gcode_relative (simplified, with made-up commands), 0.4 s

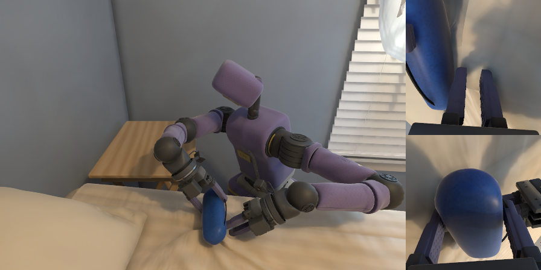R 439 142 749, -35 55 -76, -56 52 64, 58. L 441 213 722, 62 -54 -57, -33 48 -81, 14. Camera 747 487 1172, -56 -70 -45, -78 63 0

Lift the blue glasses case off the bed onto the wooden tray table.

T1 G91 G1 X0.1 Y-0.1 Z0.0 A0.1 B0.2 C0.1 S48.5
T2 G91 G1 X4.6 Y-0.5 Z-1.4 A-3.2 B1.1 C2.5 S14.0
